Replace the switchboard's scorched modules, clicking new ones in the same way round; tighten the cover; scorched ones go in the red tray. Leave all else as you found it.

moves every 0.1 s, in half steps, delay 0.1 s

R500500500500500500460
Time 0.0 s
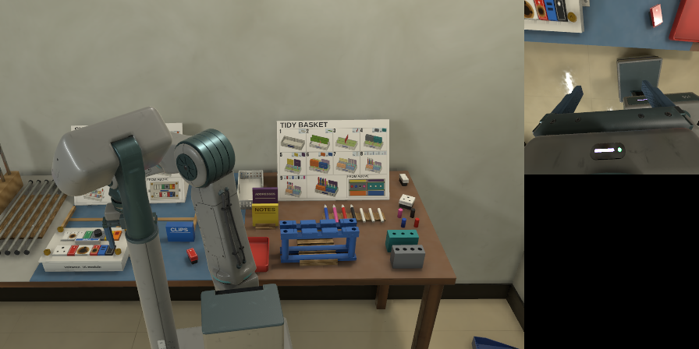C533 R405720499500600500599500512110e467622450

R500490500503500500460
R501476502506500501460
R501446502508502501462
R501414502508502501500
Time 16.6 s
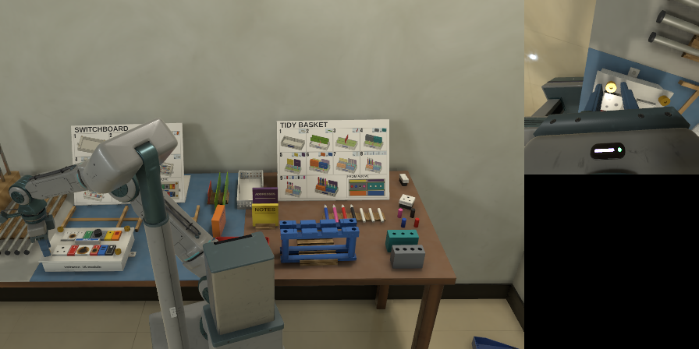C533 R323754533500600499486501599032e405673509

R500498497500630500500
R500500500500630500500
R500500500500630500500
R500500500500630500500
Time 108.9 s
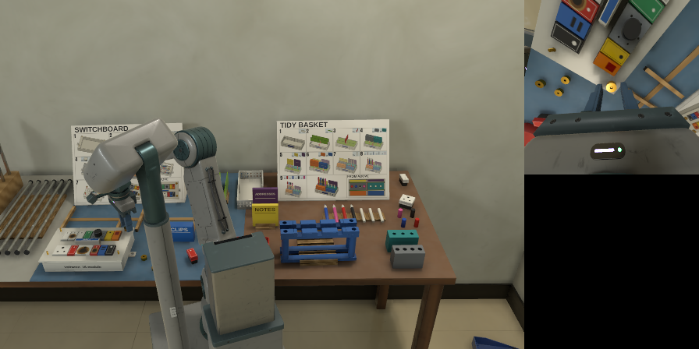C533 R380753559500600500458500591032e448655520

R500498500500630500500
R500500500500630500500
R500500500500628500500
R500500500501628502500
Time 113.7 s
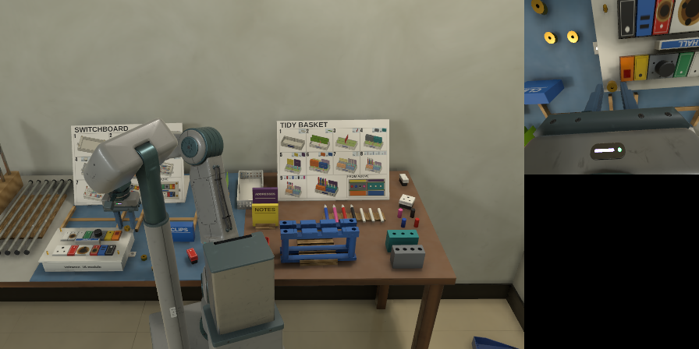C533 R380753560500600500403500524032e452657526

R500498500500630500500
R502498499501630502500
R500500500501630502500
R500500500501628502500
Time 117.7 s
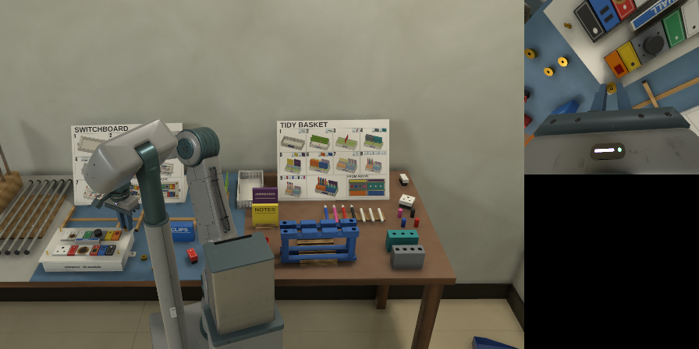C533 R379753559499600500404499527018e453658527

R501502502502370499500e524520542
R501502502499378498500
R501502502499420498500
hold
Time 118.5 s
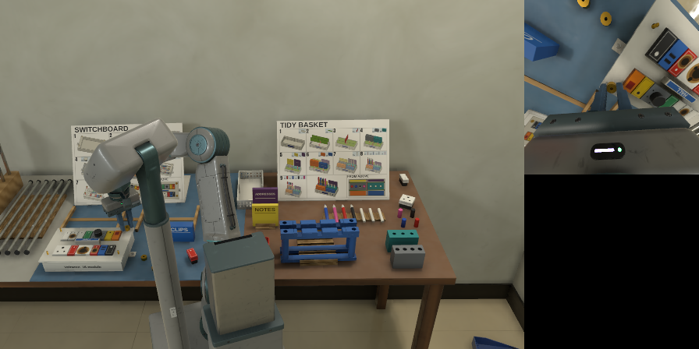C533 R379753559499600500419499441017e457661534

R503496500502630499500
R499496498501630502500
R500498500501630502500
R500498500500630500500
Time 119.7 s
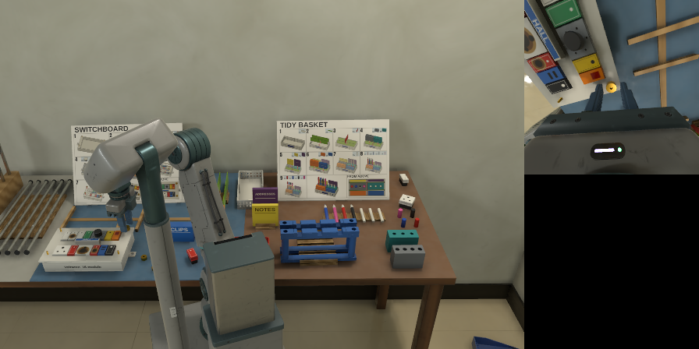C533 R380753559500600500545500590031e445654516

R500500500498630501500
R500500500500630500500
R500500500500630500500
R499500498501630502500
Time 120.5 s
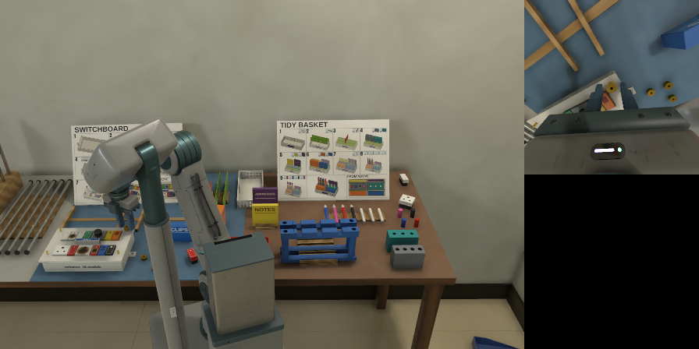C533 R379753559500600500578500437031e440653510

R500502500501630502500
R500500500501614502468
R500500500500530500500
R500500500500438500500
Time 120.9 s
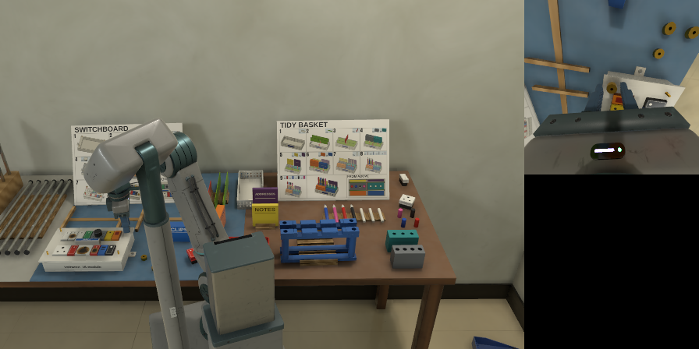C533 R379754559500600500508500400019e438653508

R501500502500382500500
R501500502500370500500e516502520
R501500502499370498500
R501500502499370498500
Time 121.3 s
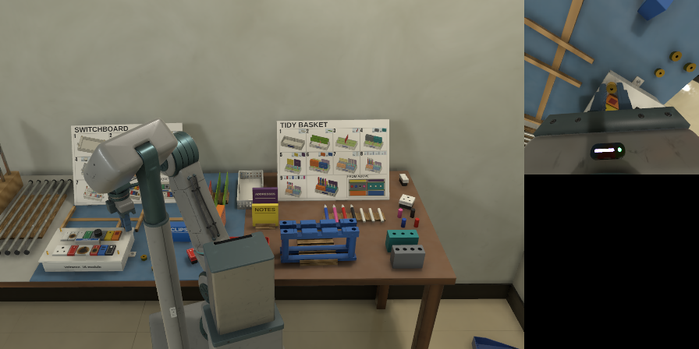C533 R379754559499600500575501434019e441654511

R501500502502370499500
R501500502502370499500
R501500502500370497500
R501500502500370497500
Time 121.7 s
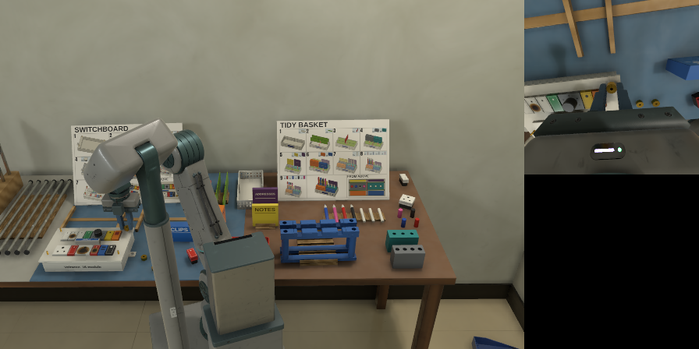C533 R379754559499600500599501517019e443654514

R501500502500370497500
R501500502502370499500
R501500502502370499500
R501500502502370499500
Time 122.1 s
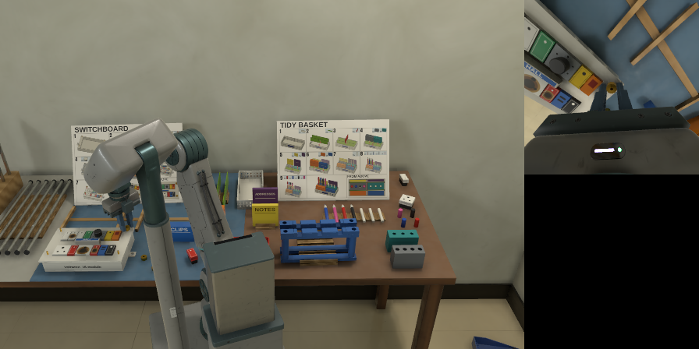C533 R379754559499600500548501588019e446654517

R501500502502370499500
R501500502502370499500e519506526
R501500502502370499500
R501500502502370499500
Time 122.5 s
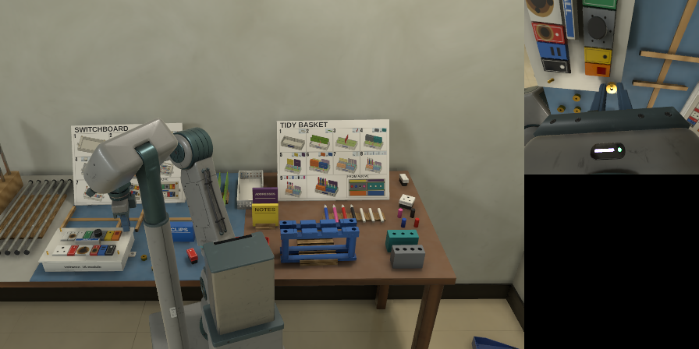C533 R379753559500600500462500592019e449656522

R501500502502370499500
R501500502500370500500
R501500502500370500500
R501500502500370500500
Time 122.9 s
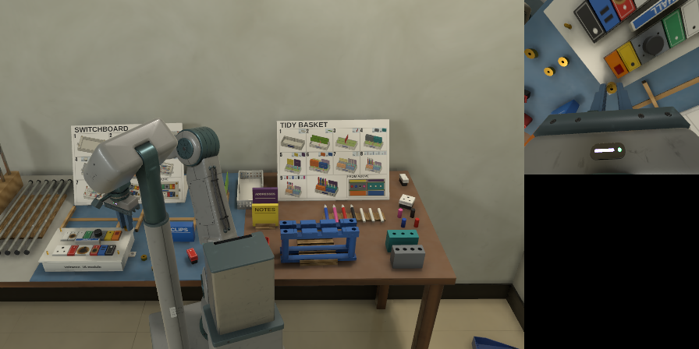C533 R379753559500600500404500528019e453658527

R501500502502370499500
R501500502502378499500e524524542
R501500502500420500500
hold
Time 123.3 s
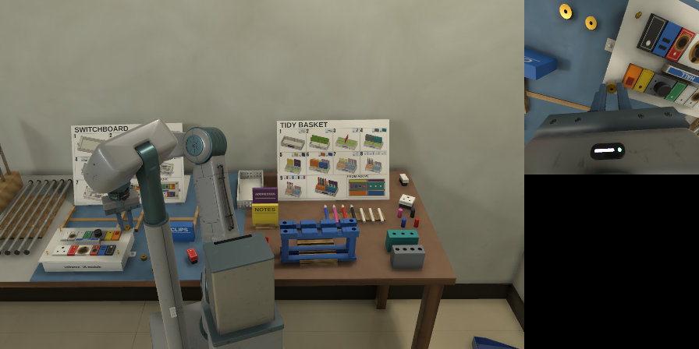C533 R379753559499600500416500445019e458662535

hold
R501500502502500499500
hold
hold
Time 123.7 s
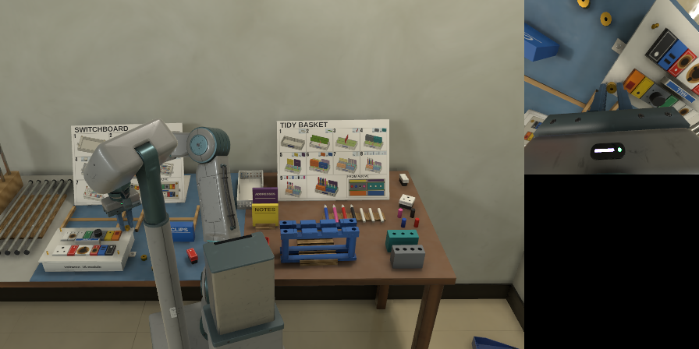C533 R379753559499600500420500440019e458662535

R501498502500552500513
R501498502500602500500
R500496500500630500500
R499496498500630500500
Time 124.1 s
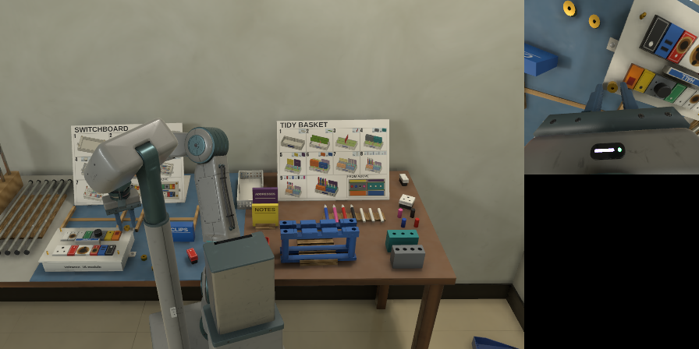C533 R379753560499600500402499479032e455659530

R500496500500630500500
R500498500500630500500
R500500500500630500500
R502500499500630500500
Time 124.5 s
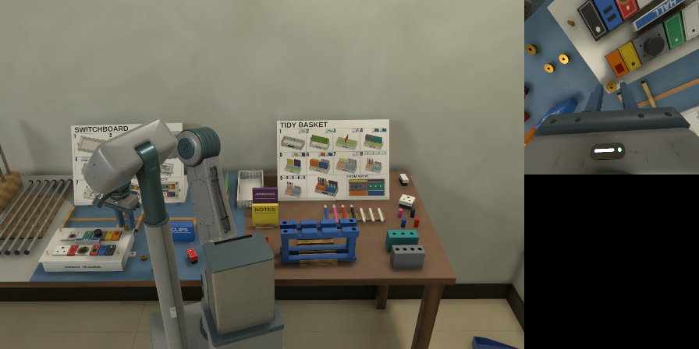C533 R379753560500600500423500564032e450656523

R502500499500630500500
R500500500500630500500
R500500500500628500500
R500500500500628500500
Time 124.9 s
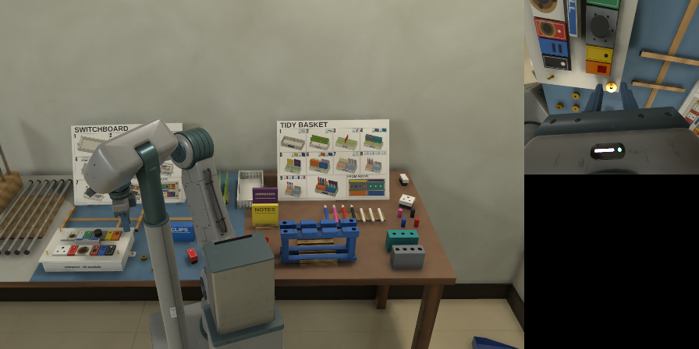C533 R379753559500600500502500600032e447655518

R500498500500630500500
R500498500501630502500
R500500500501630502500
R502500499500630500500
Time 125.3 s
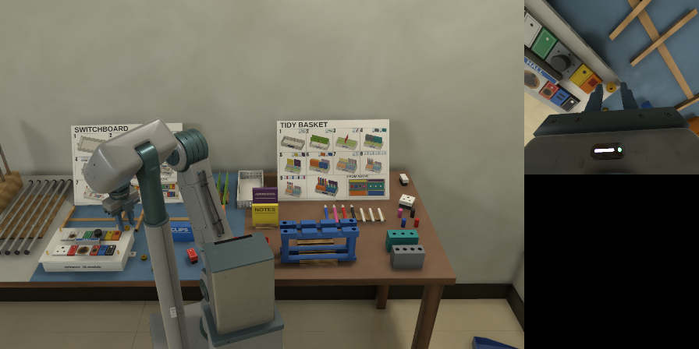C533 R379753559499600500579500562032e444654514

R500500500500630500500
R500500500500630500500
R500502500500630500500
R500502500498630501500
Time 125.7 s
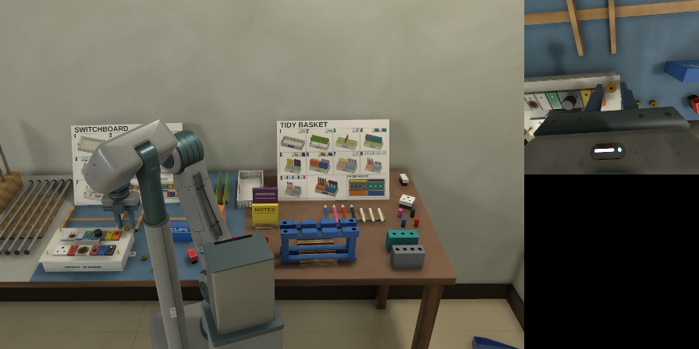C533 R380753559500600500597500477032e441654512

R499502498501630502500
R500502500501630502500
R500502500500630500500
R501502502500612500468
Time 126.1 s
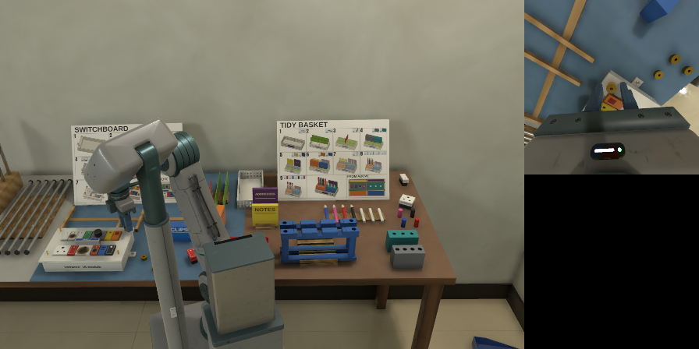C533 R379753559500600500543500410032e439654509

R500500500500530500500
R500500500500438500500
R500500500500382500500
R500500500500370500500
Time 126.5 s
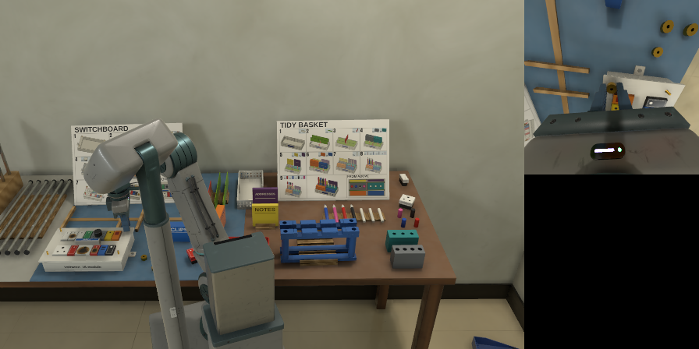C533 R379754559500600500539500408018e439654509

R500500500500370500500e517500517
R500500500500370500500
R500500500500370500500
R500500500500370500500
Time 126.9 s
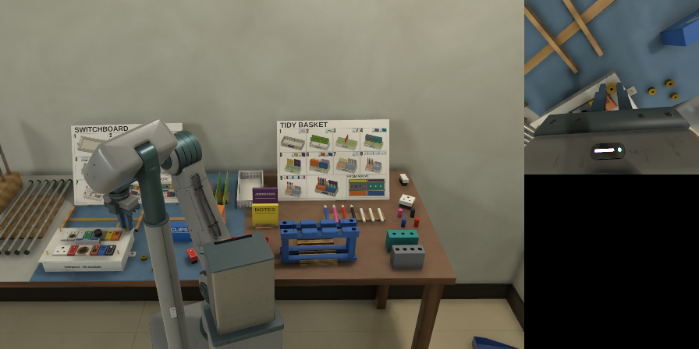C533 R379753559500600500596500473018e442654513

R500500500500370500500
R501500502502370499500
R501500502502370499500
R501500502500370497500
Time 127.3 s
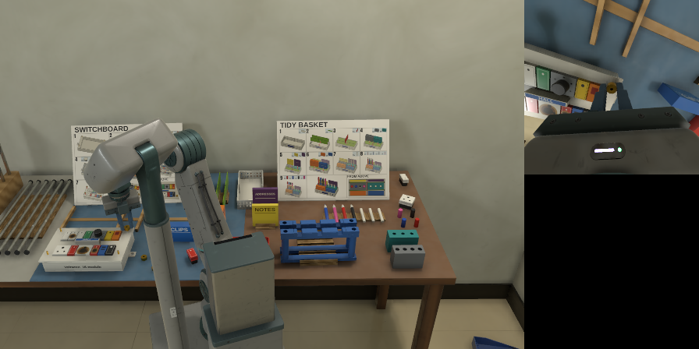C533 R379753559499600500581500558018e445654515

R503500500500370497500
R503500500500370497500
R501500502502370499500e517506525
R501500502502370499500
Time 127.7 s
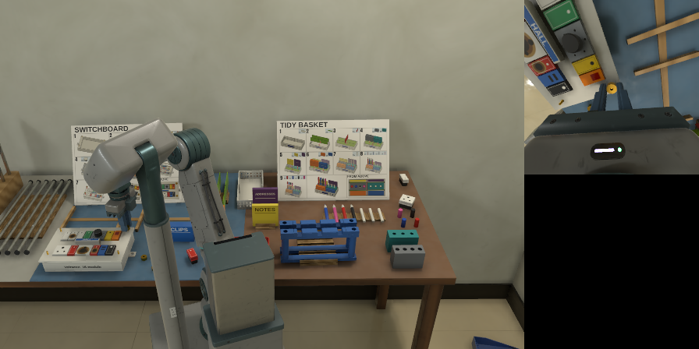C533 R379753559500600500505500600018e447655519

R501500502500370500500
R501500502502370499500
R501498502502370499500
R501496502502370499500
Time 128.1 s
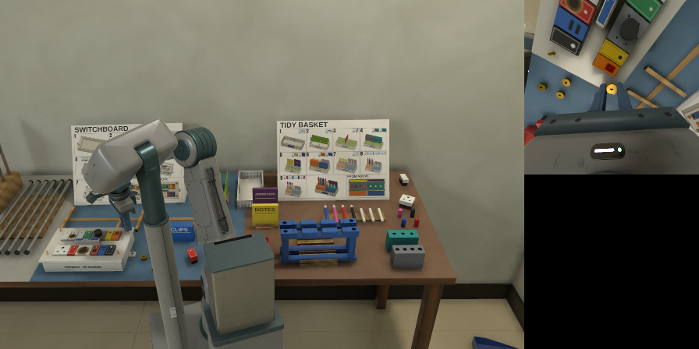C533 R379753559500600500425500566018e451657524

R501494502500370500500
R501494502499370498500
R501496502499372498500e527520543
R501496502500380500500
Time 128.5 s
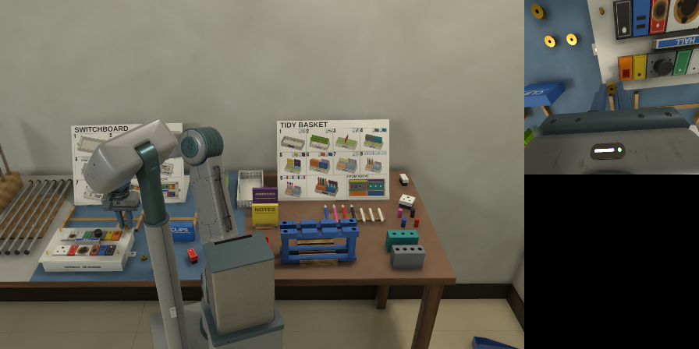C533 R379752559500600500401500483018e455659531

R501496502500420500500
hold
hold
hold
